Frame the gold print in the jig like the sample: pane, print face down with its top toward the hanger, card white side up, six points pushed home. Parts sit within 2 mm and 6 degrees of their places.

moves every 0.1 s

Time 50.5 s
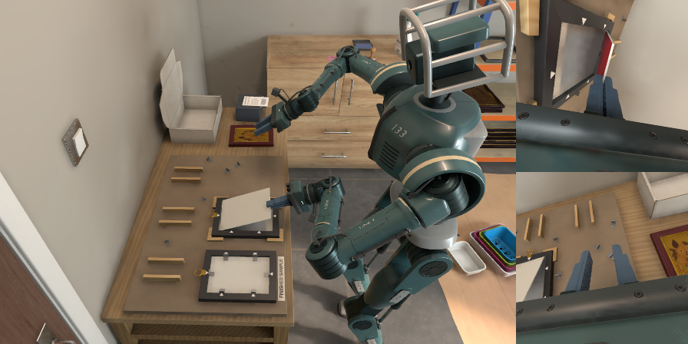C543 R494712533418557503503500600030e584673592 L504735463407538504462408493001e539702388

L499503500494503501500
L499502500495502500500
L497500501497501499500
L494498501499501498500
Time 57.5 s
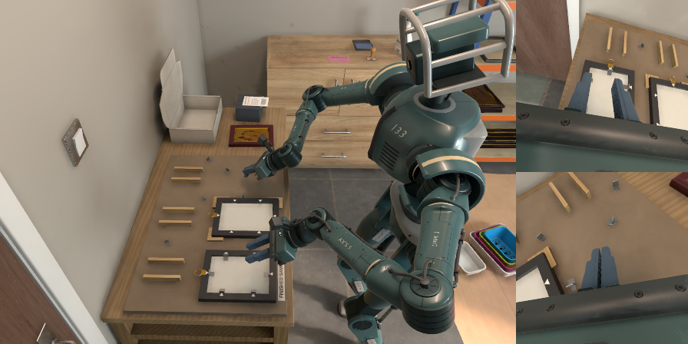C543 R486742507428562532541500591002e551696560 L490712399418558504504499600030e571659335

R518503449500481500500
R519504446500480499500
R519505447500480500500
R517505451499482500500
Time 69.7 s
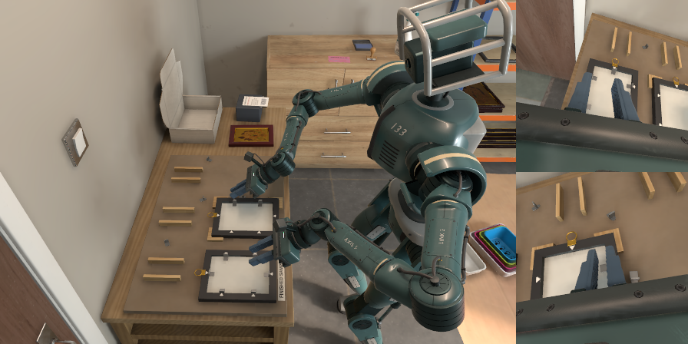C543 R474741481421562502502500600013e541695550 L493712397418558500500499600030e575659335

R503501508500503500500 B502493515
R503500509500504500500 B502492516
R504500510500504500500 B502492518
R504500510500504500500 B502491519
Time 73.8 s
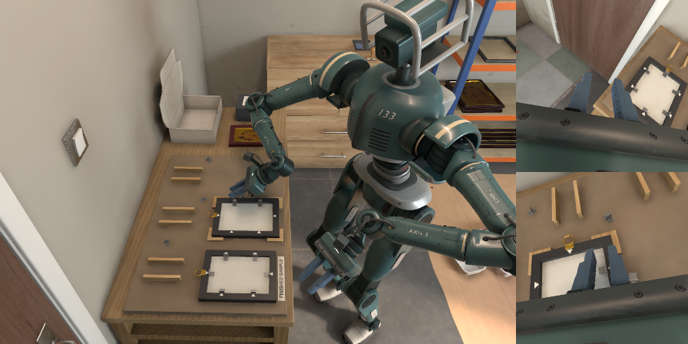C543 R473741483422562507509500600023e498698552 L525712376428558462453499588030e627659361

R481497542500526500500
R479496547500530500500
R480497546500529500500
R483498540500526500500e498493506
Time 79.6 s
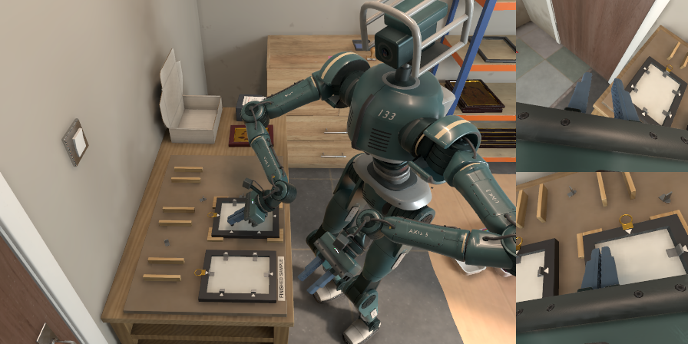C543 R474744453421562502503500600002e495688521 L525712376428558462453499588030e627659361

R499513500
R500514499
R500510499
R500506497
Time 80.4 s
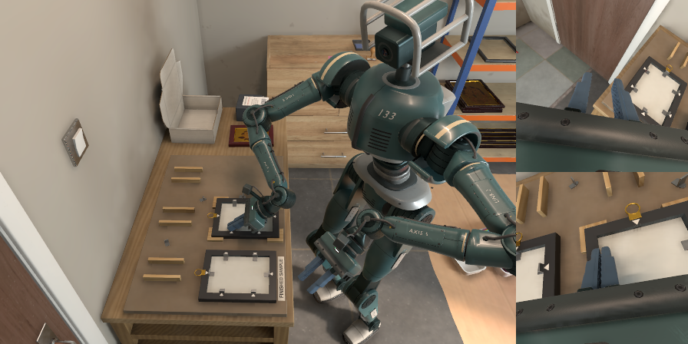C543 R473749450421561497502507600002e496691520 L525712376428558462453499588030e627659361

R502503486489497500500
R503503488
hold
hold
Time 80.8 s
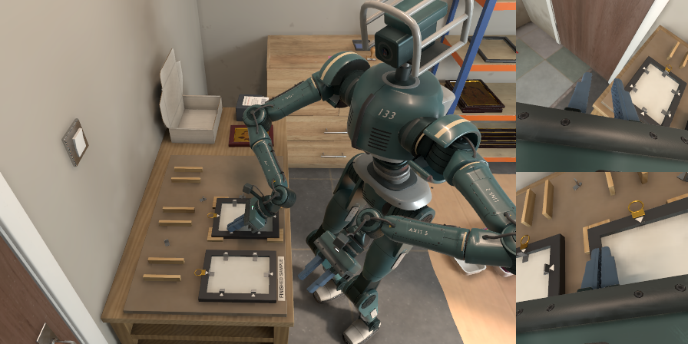C543 R473749449421560494502512599002e496692521 L525712376428558462453499588030e627659361

R502502496505499498500
R501501501512500498500
R501500502511500498500
R501500502505500499511
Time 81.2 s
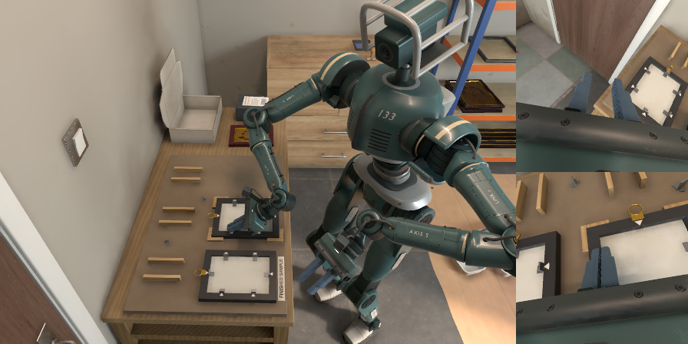C543 R473749449422562501502500600002e497691518 L525712375428558462453499588030e627659361

hold
hold
hold
R500499500
R499493500
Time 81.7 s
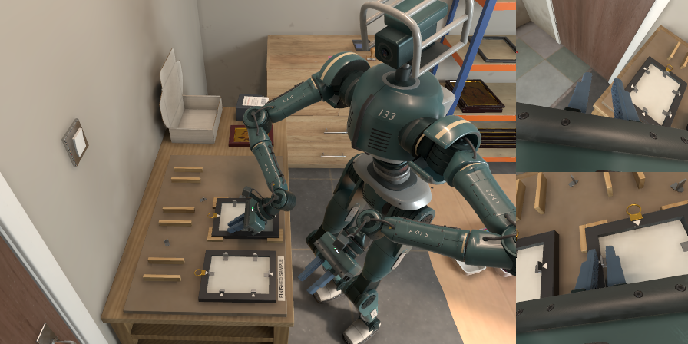C543 R473749450422562502502499600013e497691518 L525712376428558462453499588030e627659361

R496486500
R483481498500496500500e492483508
R468481495500492500500
R453486494500490500500
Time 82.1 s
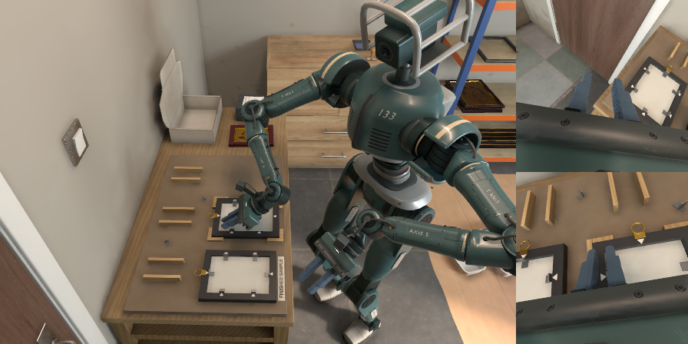C543 R467743449422562498497499600013e494685521 L525712376428558462453499588030e627659361

R448492493500488500531
R448496493499487500500
R452498494499488500500
R459500495500490500500
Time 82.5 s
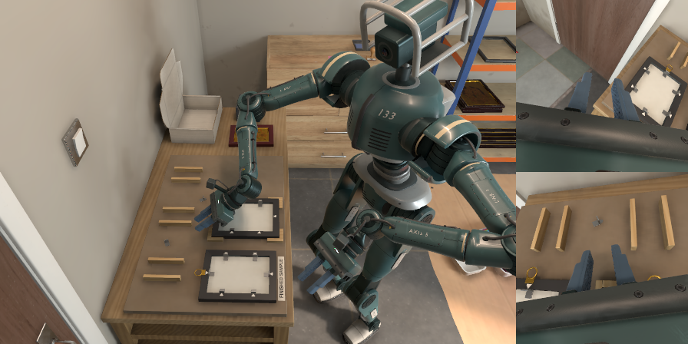C543 R446741446423562485480500598032e492681526 L525712376428558462453499588030e627659361

R463501495500491501500
R461504494500490501500
R459505494500490500500
R466505495500492500500
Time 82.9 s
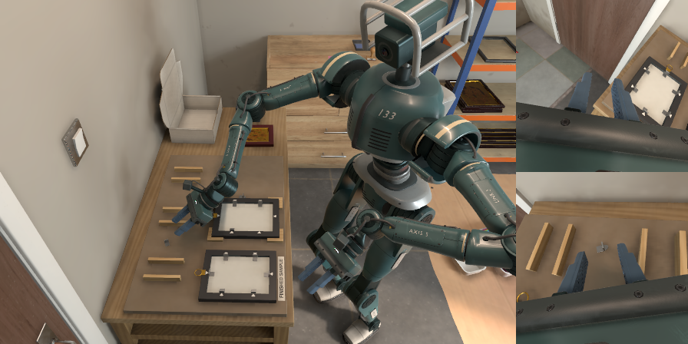C543 R429742444426562475467499594044e492681525 L525712376428558462453499588030e627659361

R478503496499494500500
R490502498
hold
hold
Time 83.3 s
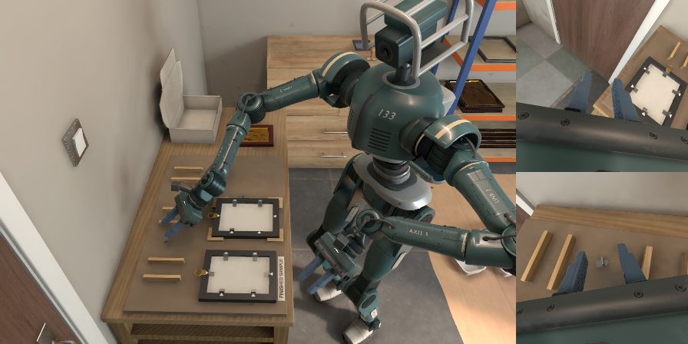C543 R423743443427562470462500593044e492681524 L525712376428558462453499588030e627659361

hold
hold
R498506498500500500470
R496511496
R495517494501499500500
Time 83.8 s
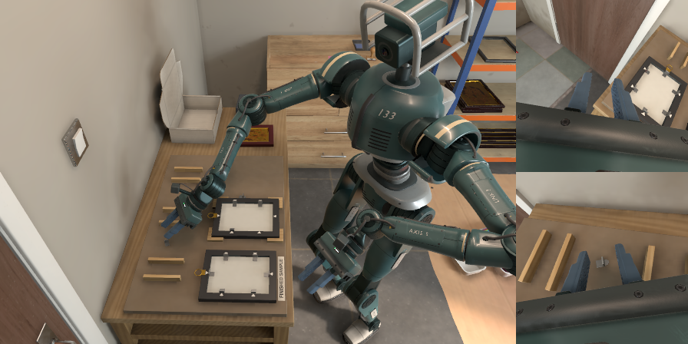C543 R423745442427562470462500593033e493683522 L525712376428558462453499588030e627659361

R494519494
R496518496
R498513498
R500506500
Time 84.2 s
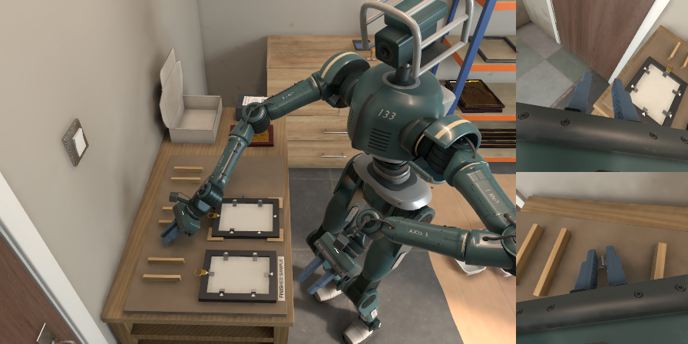C543 R421752441427562470461499592014e496687516 L525712376428558462453499588030e627659361

hold
hold
R499500500500500500486
hold
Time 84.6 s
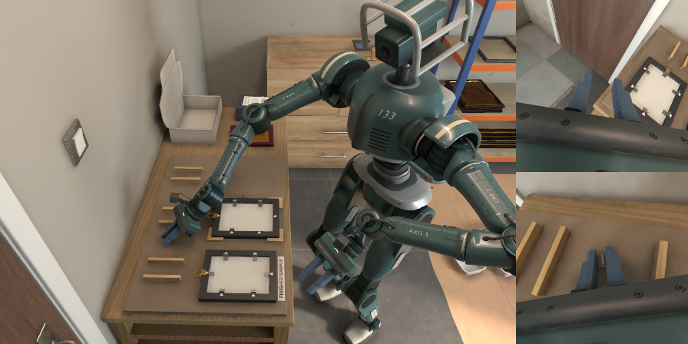C543 R421753441427562470461499592008e496687516 L525712376428558462453499588030e627659361

hold
R500501500
hold
hold
R500493500
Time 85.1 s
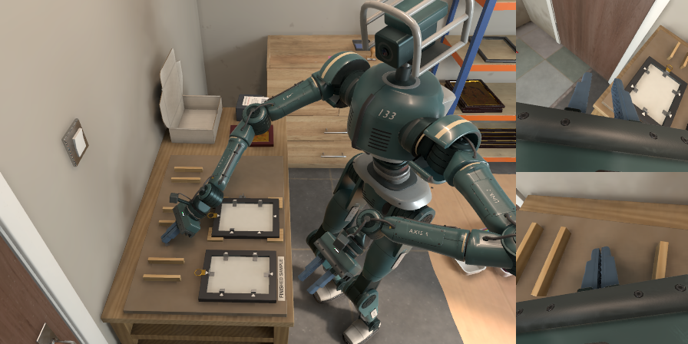C543 R421753440427562470461499592002e496687516 L525712376428558462453499588030e627659361

R502484501500498500500e493487511
R512476506500491500500e486479531
R525475512500482500500
R535482517500474500500
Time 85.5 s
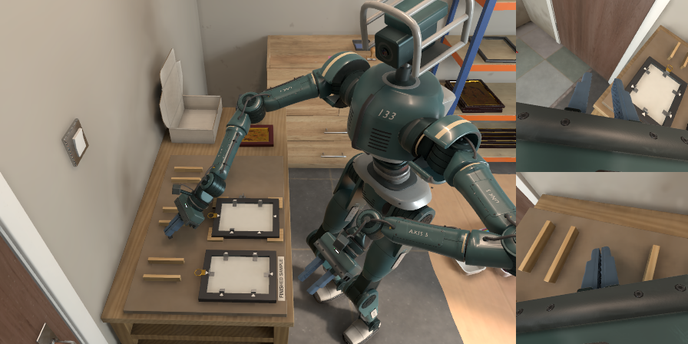C543 R426744443431562462450499587002e491680528 L525712376428558462453499588030e627659361

R541491519500470499500
R541498518500471499500
R538499517499473500500
R542502519500470500500
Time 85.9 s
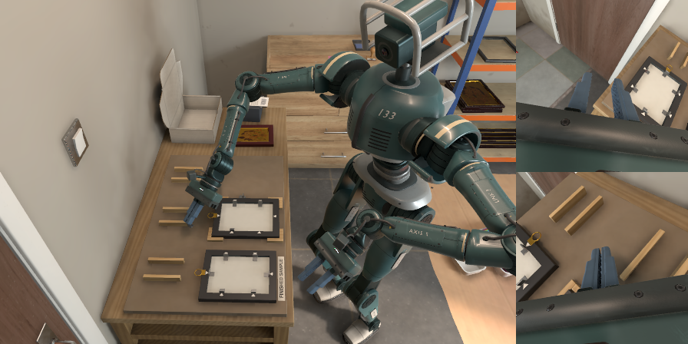C543 R442742450452562438421499561002e490674549 L525712376428558462453499588030e627659361

R547503522500466500500
R549504524500465500500
R548506524500467499500
R538506520500474499500
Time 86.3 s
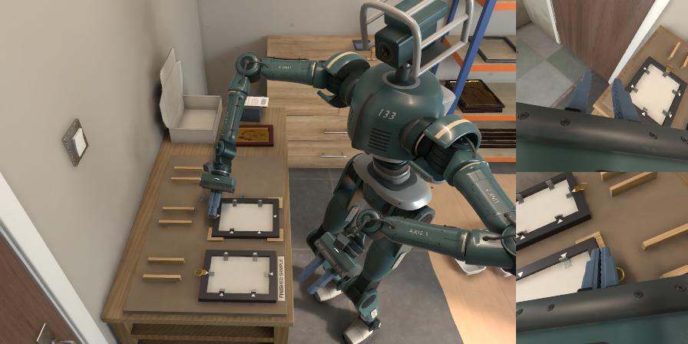C543 R461743460485562423402499518002e490660556 L525712376428558462453499588030e627659361

R526504514500482499500
R513503507501491500500
R505501502
R501501500500499500500
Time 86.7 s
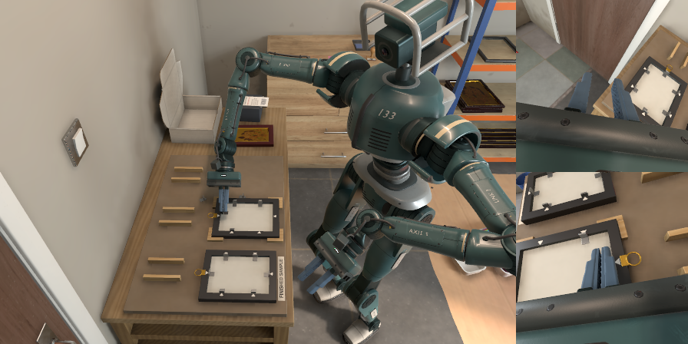C543 R468745464498562422400500502002e490656555 L525712376428558462453499588030e627659361

hold
hold
R500506500e500509503
R500512499e500516504
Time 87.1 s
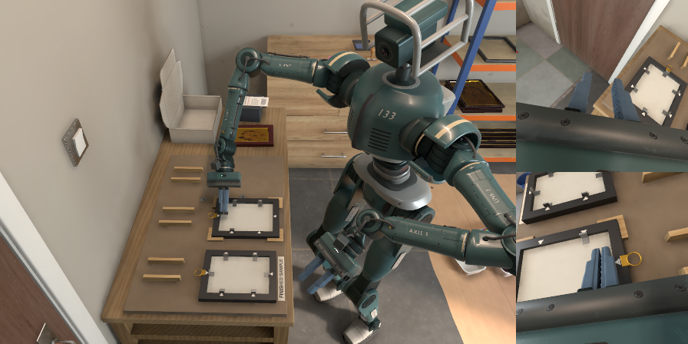C543 R468745463499562421400500501002e490657556 L525712376428558462453499588030e627659361

R500513500
R499510500
R497505500500500501500
R494502500500500503500
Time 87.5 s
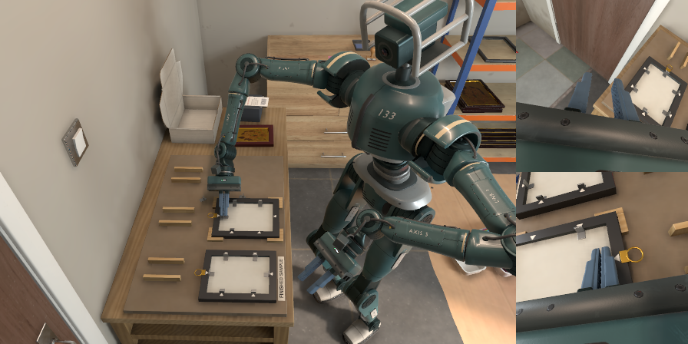C543 R468750463499562421400499501002e490662556 L525712376428558462453499588030e627659361

R490502501500501505500
R488503502500502507500
R484503504501503510500
R481504504502504511500
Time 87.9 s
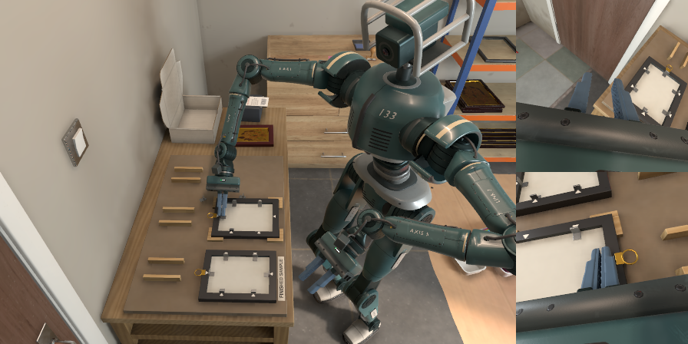C543 R466750463494561421400492502002e491665558 L525712376427558462453499588030e627659361

R482504504502504509500
hold
R485504504501503504500
hold
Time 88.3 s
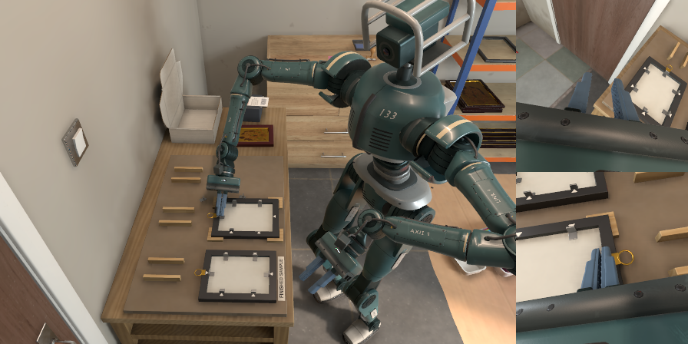C543 R465750463490561421401487502002e491666559 L525712376427558462453499588030e627659361

hold
R493502501501502495500
R500501500501500488500
R502500500501500490500
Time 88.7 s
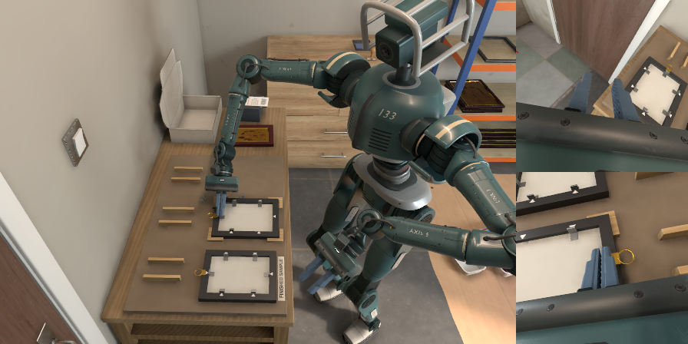C543 R465750463496561421400496502002e490663556 L525712376428558462453499588030e627659361

R502500500500500496511
R501500500500500499500
hold
hold
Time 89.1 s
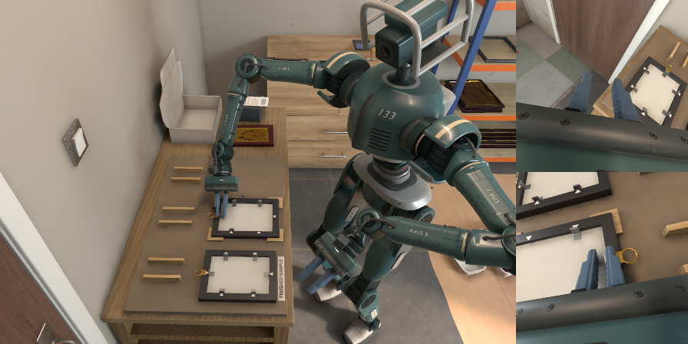C543 R466750464499562421400500501012e490662555 L525712376428558462453499588030e627659361

R498498500
R498491500
R496483503e502488507
R486477516500498501500e504485514
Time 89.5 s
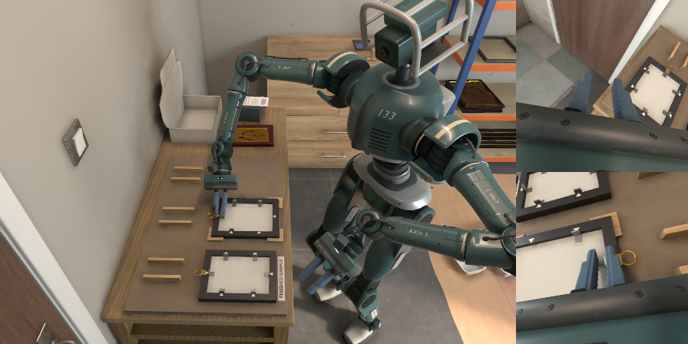C543 R465746464498562421400499502013e490660556 L525712376428558462453499588030e627659361

R478480531500496500500e506491521
R472487538500495500500e507499523
R473495538500495499531e506510520
R475501536500495500500e505516517
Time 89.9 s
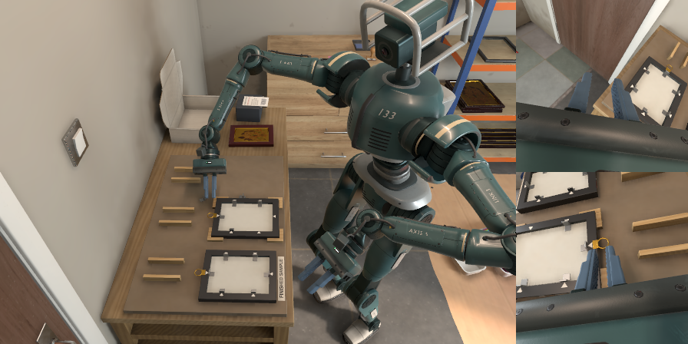C543 R455741478503562422400500495015e493659564 L525712376428558462453499588030e627659361

R477504533500496500500e504519512 Le500501500
R482505526500497500500e502517506
R487505519500497500500e502513503
R493503510e501509502
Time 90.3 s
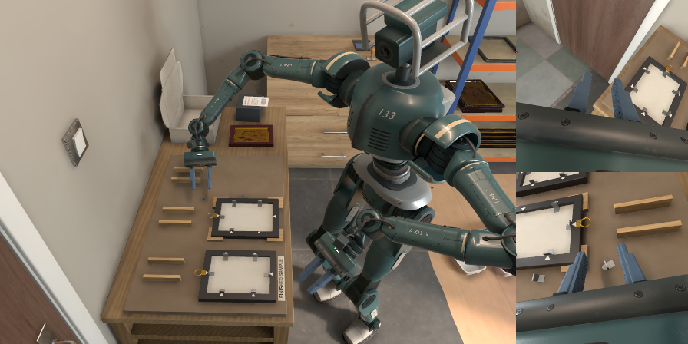C543 R447743489508562422400500490044e494666568 L525712376428558462453499588030e627659361

hold
hold
hold
R501505497500500500473
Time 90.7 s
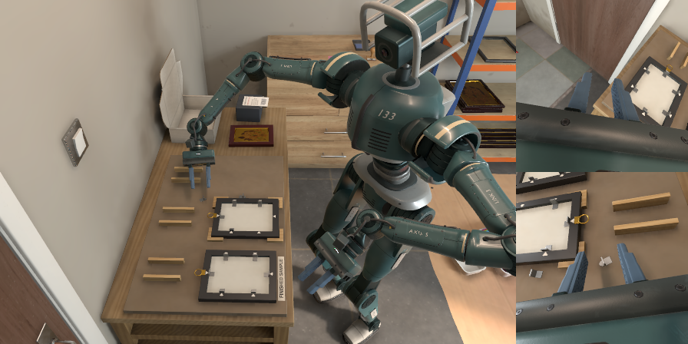C543 R447743490508562422401500490044e494667568 L525712376428558462453499588030e627659361

R502511494
R502517493
R502519493
R502517495
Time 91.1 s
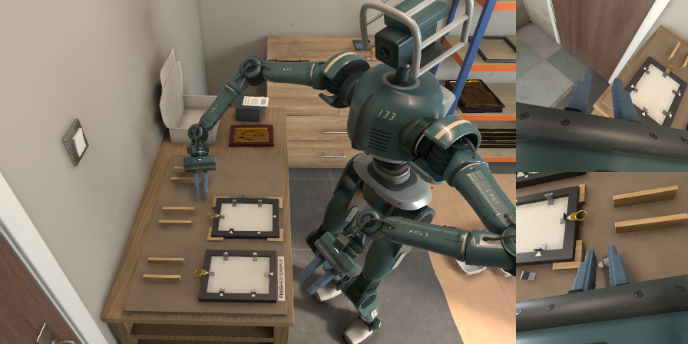C543 R447749487508562422401500489017e493671565 L525712376428558462453499588030e627659361

R501513498
hold
R500503500
hold
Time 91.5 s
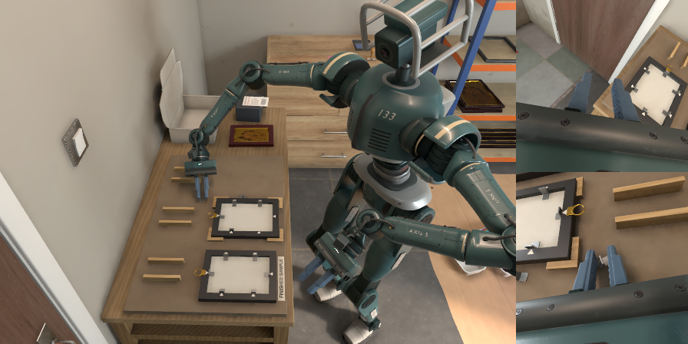C543 R448752487508562422401500490017e493673564 L525712376428558462453499588030e627659361

R500500500500500500483
hold
R500500500
hold
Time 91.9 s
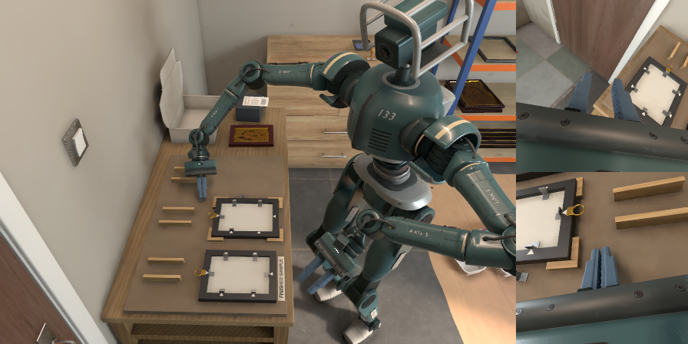C543 R448752487508562422401500490002e493673564 L525712376428558462453499588030e627659361

hold
hold
R500493500
R502485499
R513477494500501500500
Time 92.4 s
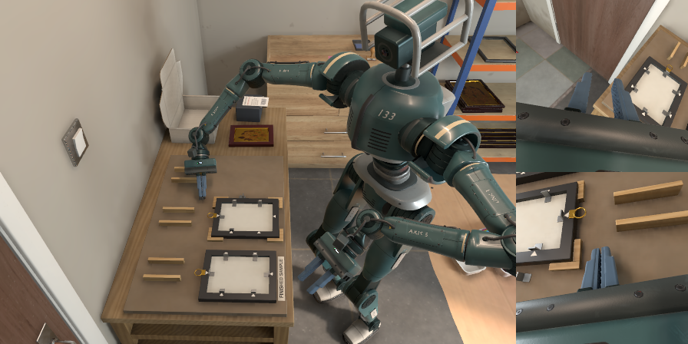C543 R448750487508562422401500490002e493671565 L525712376428558462453499588030e627659361

R527476489500502500500
R540481484500502500500
R546490481500502500500
R542497482500502499500
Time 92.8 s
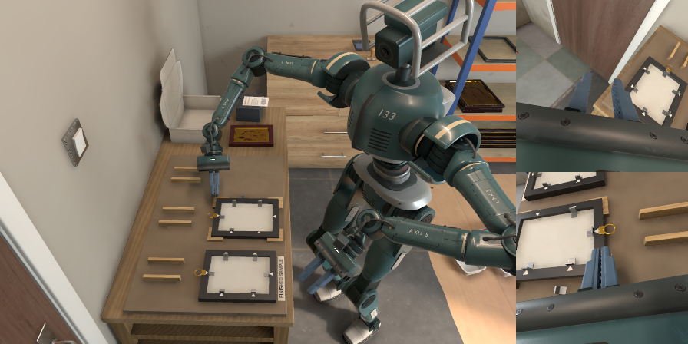C543 R462742481505562422400499493002e496663573 L525712376428558462453499588030e627659361

R536499485500502499500
R538500484500502500500
R544501482500503500500
R549502479500503500500
